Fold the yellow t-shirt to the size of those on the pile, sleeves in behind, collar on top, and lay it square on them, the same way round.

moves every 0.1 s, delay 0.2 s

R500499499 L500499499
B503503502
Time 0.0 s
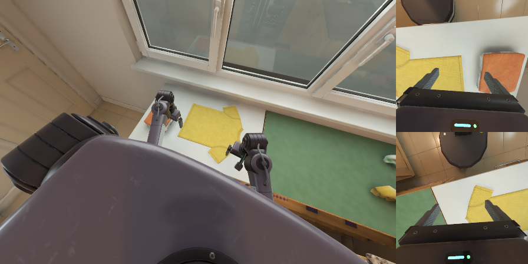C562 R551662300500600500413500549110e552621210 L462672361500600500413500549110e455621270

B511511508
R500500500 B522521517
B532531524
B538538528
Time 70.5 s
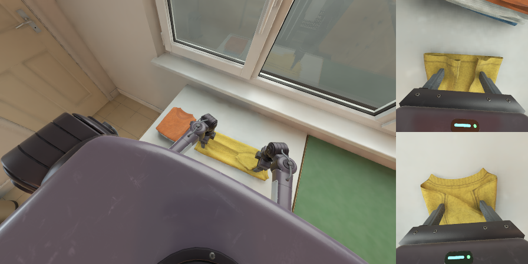C562 R585687302500600500455500410085e556621218 L513688338500600500545500589085e454621269

R490502487499511500500 L507502515500511500500
R489502487500512500500 L508502515500512500500
R489501488500512500500 L509502515500512500500
R488501488499512500500 L510502514500512500500
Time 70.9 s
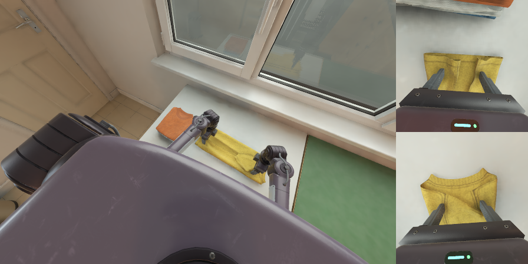C562 R581687297500600500442500418085e554621214 L516687344500600500558500581085e458621275

R488502488499512500500 L510502513500512500500
R487502489499512500500 L511501512500512500500
R487502490499512500500 L511501512500512500500
R487502490500511500500 L512502511500511500500
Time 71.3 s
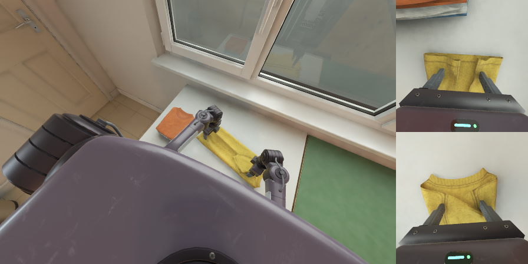C562 R577687293500600500429500430085e551621208 L520687350499600500572500570085e462620282

R486502490500511501500 L512502510500511500500
R485502491499511501500 L512502509499512500500
R485502491499511500500 L512502508499512499500
R486502492499511500500 L513501507500511499500
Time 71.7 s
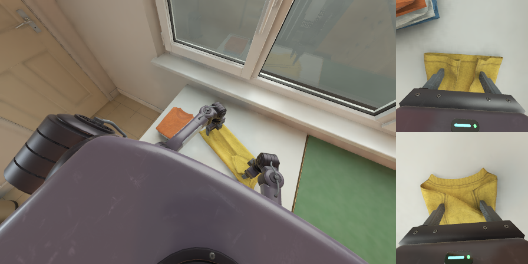C562 R571687289500600500418500443085e550621203 L526687355499600500583501556085e466617289

R485501492499511500500 L513501506500511500500
R485501492500511500500 L513502506500511500500
R485502493500511501500 L513501505500510500500
R484502494499511501500 L512501504500511500500
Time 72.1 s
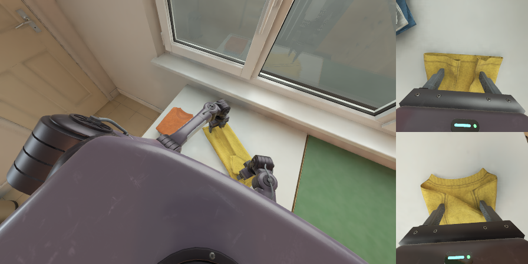C562 R566687287501600499410500456085e550620199 L531687359500600500590500543085e471614295

R484501494499510500500 L512502503500511500500
R485501494500510500500 L512502503500510500500
R485501495500510500500 L512502502500510500500
R486501496500509500500 L511501500500509500500
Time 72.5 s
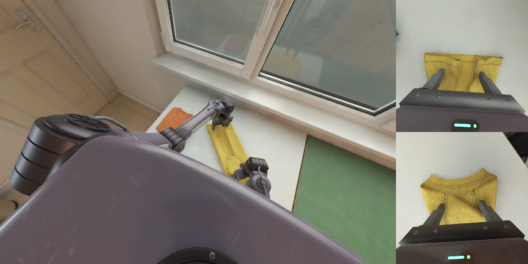C562 R559687284501600499404500472085e550619196 L537687361500600500596500527085e475611300

R489501496500507501500 L509501499500507500500
R491501497500505501500 L506502499500505500500
R493501498499504500500 L504501499500504500500
hold
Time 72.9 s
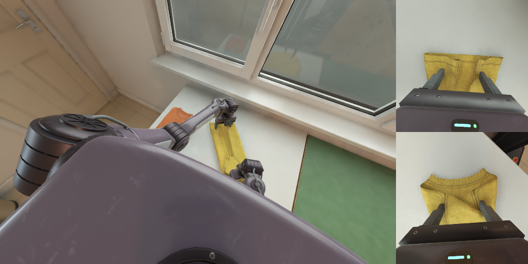C562 R553687283500600500401500484085e551619194 L541687362499600500599501516085e478607304

L501502498
hold
hold
hold
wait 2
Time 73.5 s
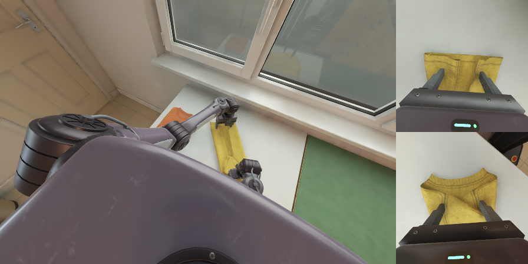C562 R552687283500600499401500486085e551619194 L542687362500600500599500513085e479606305

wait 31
R497502499501501501500 L500501498499502500500
R495502498501503501500 L502502497499503499500
R492501497501505501500 L504502497500504499500
R490501497500506500500 L506501497500506500500
R488502497500507500500 L509501497500508500500
R487502498500509501500 L510502497500509500500
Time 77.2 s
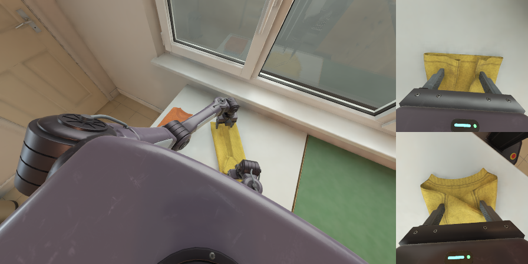C562 R551687282500600501400500491085e551619193 L543687362500600500600500509085e480606305

R485501497499509501500 L510502496499509500500
R484501497499509500500 L510501495499509500500
R485501497500509500500 L510501494500509500500
R485502497500509501500 L509502494500509499500
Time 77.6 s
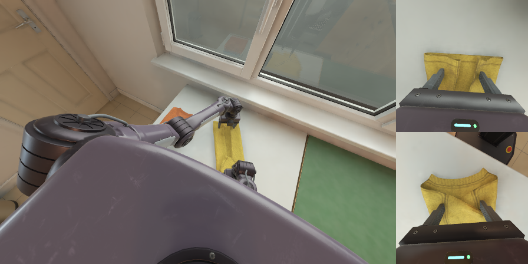C562 R545687282500600500400500502085e552619193 L547687362500600500600500497085e483602308

R484502497500508501500 L508501493500509499500
R484501497500508500500 L508501492500508500500
R485501497499508500500 L508501492500508500500
R486502498499508501500 L507501491500508500500
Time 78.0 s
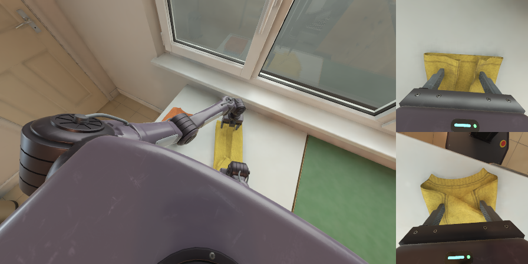C562 R540687281500600501401500514085e553619193 L551687360500600500599500486085e486600309

R485501497500508501500 L506502491500508500500
R484501497500508501500 L506501490499508500500
R485501497500508500500 L505501489499508500500
R486501497500507500500 L504502489500507500500
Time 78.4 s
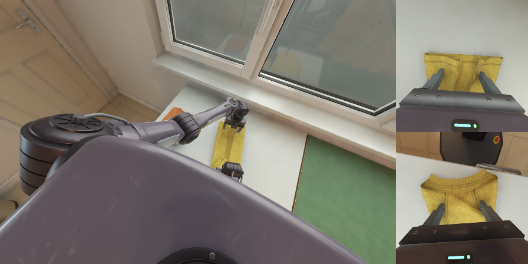C562 R533687280500600500404500527085e554619195 L555687357500600500596500473085e489599309

R487501497500506501500 L503502488500507499500
R486501496500506501500 L503502487500507499500
R486501495500507500500 L502502487499506500500
R486501496500506500500 L501502487499506500500
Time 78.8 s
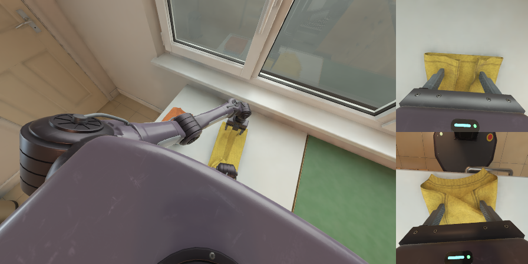C562 R527687279500600501407500537085e554619196 L557687353500600500593500462085e489599308

R487501496500505501500 L500502487500506500500
R488501495499505501500 L499502487500505500500
R489502494499504501500 L498502488499504500500
R490502495500503500500 L497502490499503500500
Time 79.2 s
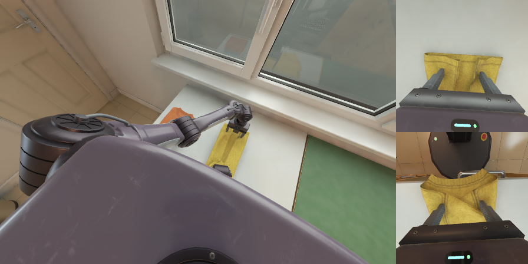C562 R522687278500600501411500545085e555620198 L558687349500600500589500454085e488601306

R492501495500502500500 L497502491
R495501496 L497502493
R497501497500501501500 L498502495500501500500
L498502497
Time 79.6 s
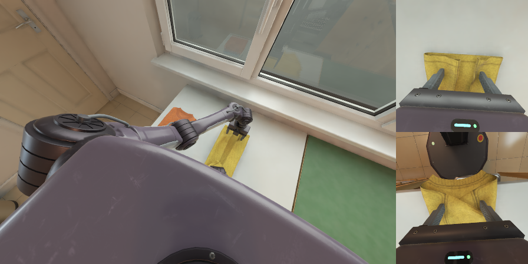C562 R518687276500600500413500549085e555620199 L558687346500600500587500450085e486603305

hold
hold
hold
R498501497 L497503496
R497502496 L496502495
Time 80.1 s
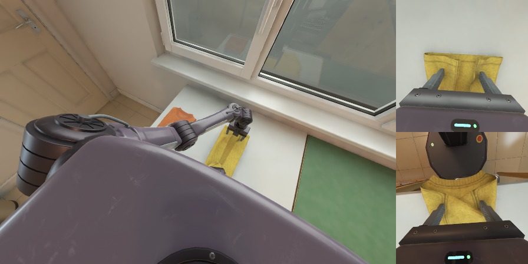C562 R517687276500600500413500550085e555620198 L558687345500600500586500449085e486604304

R496502494 L495502493
R496501493 L495502492
R496501492 L495502492
R496501492 L495502492
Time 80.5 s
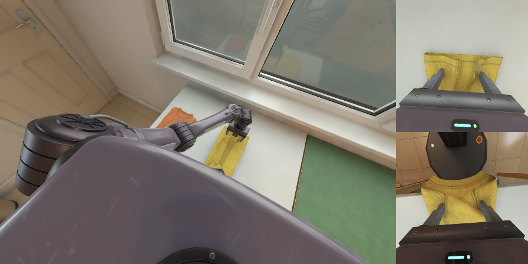C562 R516687274500600500413500550085e555620198 L557687344500600500586500450085e484605303

R496501493 L495502492
R497502495 L496503493
R498501496 L497503495
hold
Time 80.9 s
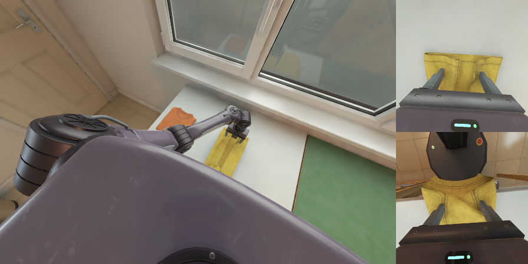C562 R515687272500600500413500550085e556619197 L555687341501600500586500450085e482607302

hold
hold
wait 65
R499497499 L498499498
R500493499 L497494499
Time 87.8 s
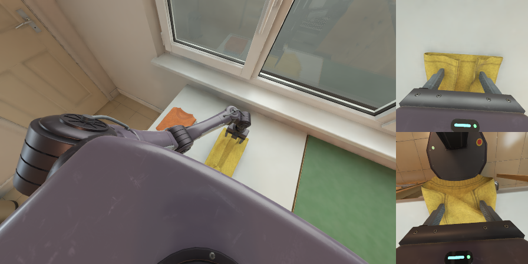C562 R515687271500600500413500550085e556619196 L555687341500600500586500449085e482607301

R500489500 L498490499499499500500
R500487500 L499488499
R500487500500500500500 L500488499
R500490500 L499490500500500501500
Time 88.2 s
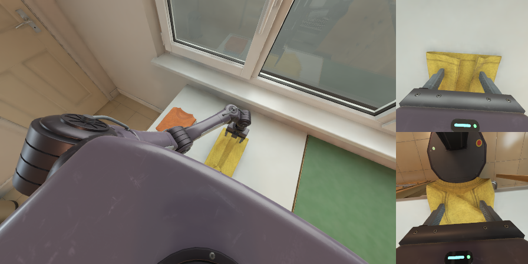C562 R515684271499600500413499550085e559619197 L555684340500600499587499450085e481608300

R500494500 L499494500
hold
hold
hold
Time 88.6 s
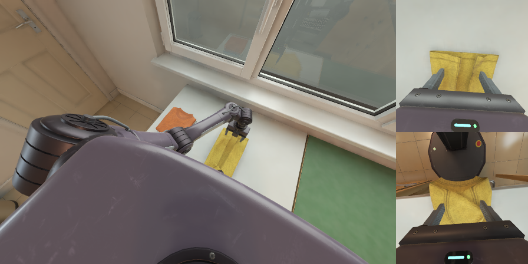C562 R515680271499600500413499550085e562619199 L554681341499600499587500450085e482608300

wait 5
R500499499500498500460 L499499500500498500460
R502498498500496500460 L498498500500497500460
R503498498500494499460 L497497501500496500460
R504498498500492499460 L496497502500495500500
R505498498500491500469 L495497502500493500460
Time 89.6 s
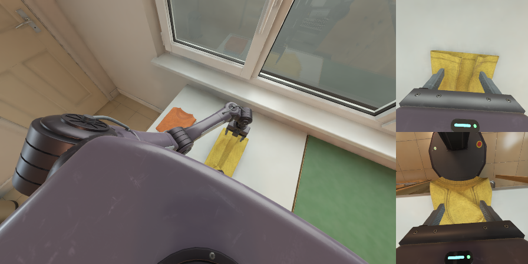C562 R516680271499600500412499547083e562619199 L554681341499600499588500452085e482608300

R506498497500489500500 L495497503500492500473
R508497498500487500500 L494496503501491500500
R509497499500486500500 L494495503501490500500
R510498500500484500500 L493496504500488500500
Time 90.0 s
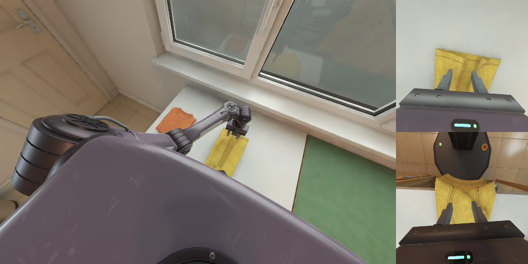C562 R518679270500600500406500534045e564619197 L553680342500600499592500461045e481609299

R512497502500483500500 L493496505500487500500
R513497502500483500500 L493496505500487500500
R513497503500482500500 L493496505501487500500
R512498505500482499500 L494497504501487500500
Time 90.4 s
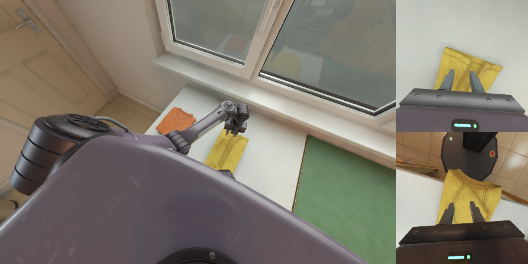C562 R523678271500600500401500511037e564618194 L550678344500600499598500478037e479611297

R512499505501483499500 L494498504500487500500
R513499506501483500500 L494499504500487500500
R514499507500483500500 L494499503500487500500
R515499510500484500500 L494499504500486500500
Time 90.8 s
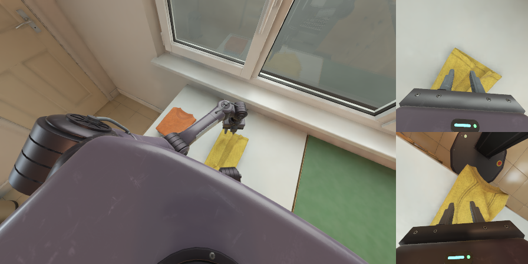C562 R529677273500600500401500484037e564617191 L547677347500600500600500498037e478612296

R517500513500485500500 L494500504500486500500
R519500517500486500500 L494500504500486500500
R521499520500486500500 L494500504501486500500
R522499523500485499500 L495499504501486500500
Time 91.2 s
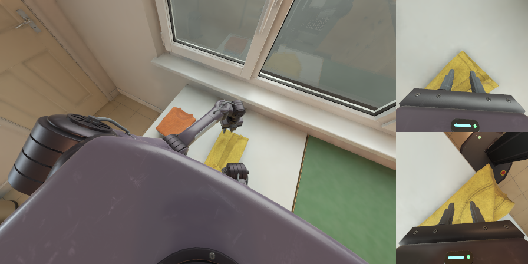C562 R536677278500600500409500459037e559618191 L545677349500600499598500520037e477612295

R523499524500485499500 L495499504500486500500
R523499526500485500500 L495500504500486500500
R522500527500485500500 L496500503500486500500
R521499527501486500500 L496500502500486500500
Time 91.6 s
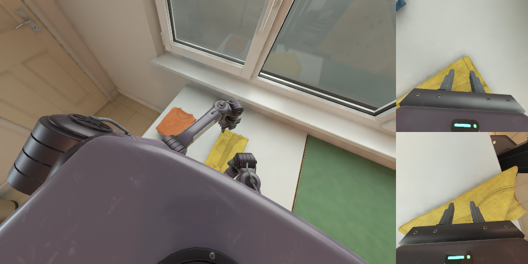C562 R546677288500600500420500440037e554620198 L543677351500600500591500541037e476613294

R520499526501486500500 L497499501500487500500
R518499525500487500500 L497499501500487500500
R516499525500490499500 L498500501500486500500
R514500525501494499500 L499500500500488500500
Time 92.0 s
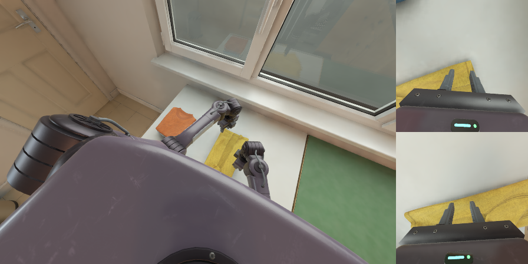C562 R554677298500600500434500425037e551621209 L541678352500600500582500557037e475614293

R513501525501497500500 L500500499500491500500
R511501525500498500500 L500501498501492500500
R511501525500498500500 L500502498501493500500
R510501525501498500500 L500502499500493500500
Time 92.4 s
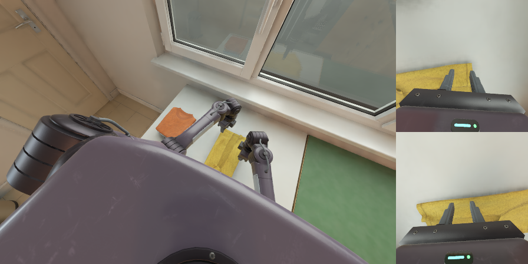C562 R562678311500600500445500417037e552621221 L541678352500600499569500573037e475614292

R509502524501498500500 L501502499500493500500
R508503523 L502502498500494500500
R507503521500499500500 L502502498500494500500
R505502518500498499500 L502501498500495500500
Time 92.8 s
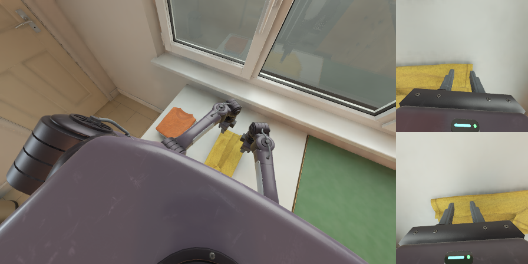C562 R566679321500600500447500415037e555618233 L541679352500600500561500579037e475614291

R503501517 L501501498500496500500
R503501514501499500500 L501501497500496500500
R503501511 L501501497500497500500
R502501508500499500500 L501501498500498500500
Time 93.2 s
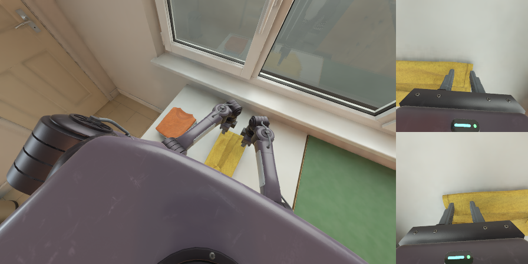C562 R569680332501600499449500414037e557615242 L542680351500600500553500585037e475614291

R501500506 L501500499500498500500
R500499503
hold
hold
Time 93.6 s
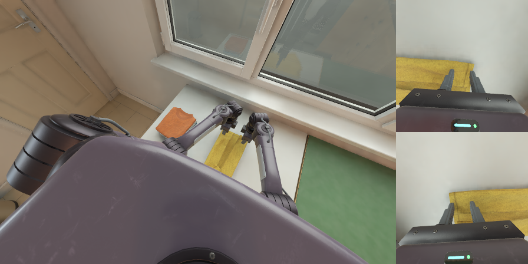C562 R570681336500600499451500413037e558612247 L543681351500600500550500587037e476614291

hold
R500500499
R500501499 L500501499
R500503499 L500503498
R500505498 L500505498
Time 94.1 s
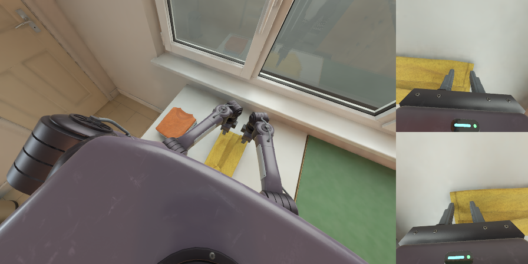C562 R570681336500600500450500413037e558612247 L543681351500600500550500587037e476614291

R501506497 L499507498
R501508497 L499507499
R501508497 L500507498501500500500
R501506498 L500506498
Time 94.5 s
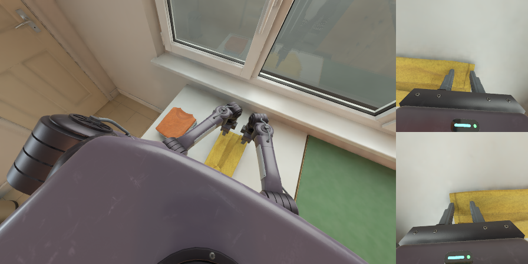C562 R570683336500600500450500413037e558612247 L543684351500600500550500587037e476614291

R500506498501501500500 L500506498
R500504499 L500504499
R500501498500500500500
hold
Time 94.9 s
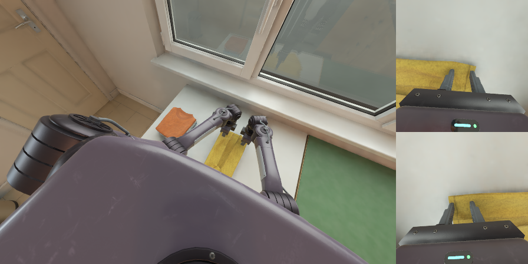C562 R571686335500600500450500413037e558612247 L543686350500600500550500587037e476613292

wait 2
R500501499 L499501499
hold
R500501499 L500502499
R500502499
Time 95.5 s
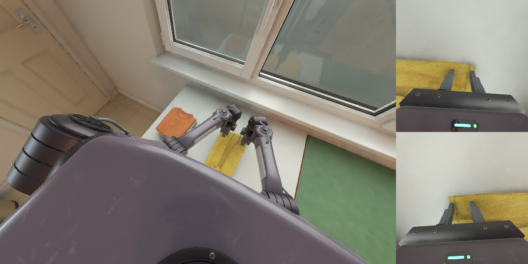C562 R571687336500600500450500413037e559612247 L543687350500600500550500587037e476613292

L499502499
hold
L499503499
hold
R500502499
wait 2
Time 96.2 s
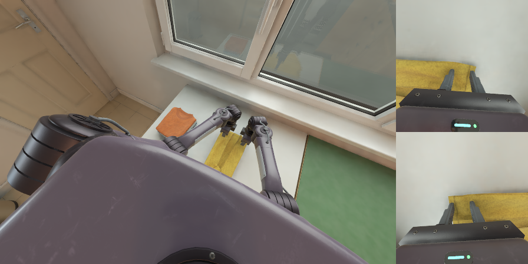C562 R571687336500600500450501413037e559612248 L544687351500600501550499587037e477613293

R500502498500500500497 L499502499500500500497
L499502498
R499502498
hold
R500502498500500500497 L499503498
L499503498500500500497
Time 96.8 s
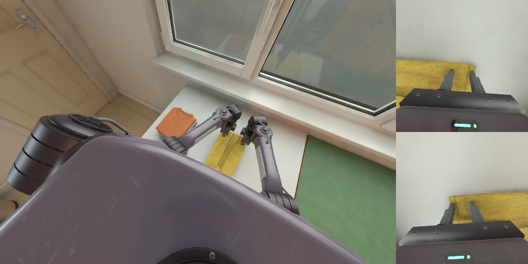C562 R571687336500600501450501413035e559612248 L544687351500600501550499587035e476613293

R499502498499500501497
L499503499500500500497
R500502499500500500497
L498503499499500501497
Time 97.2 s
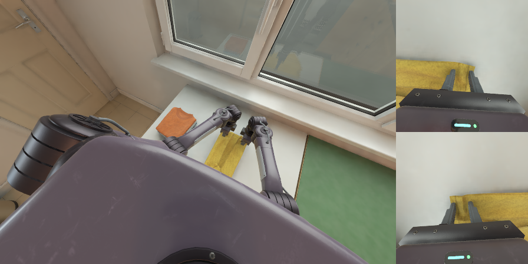C562 R571687336500600500450500413029e559612248 L544687351501600501550499587030e476613293

R500502498500500500497
L499503499500500500497
R499502498500500500497
L498502498500500500497
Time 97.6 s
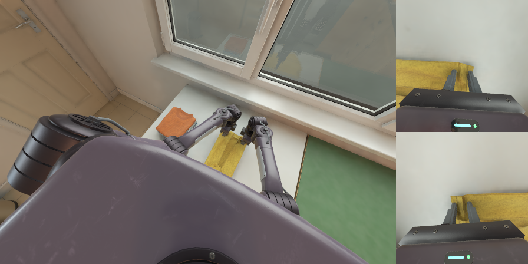C562 R571687336500600501450501413024e559612248 L544687351500600500550500587025e477613293

R500502499499500500497
L498503499500500500497
R499502498500500500497
L498503498500500501497
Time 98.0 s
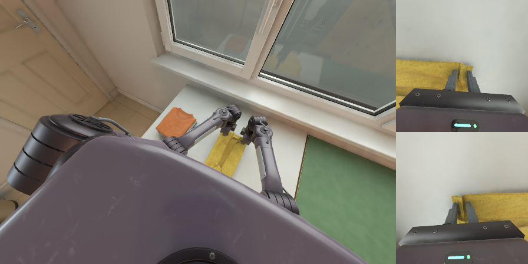C562 R571687336500600500450500413020e559612248 L544687351501600501550499587021e476613293

R500502498500500500497
L499504499500500500497
R500503499500500500497
L498503498499500500497
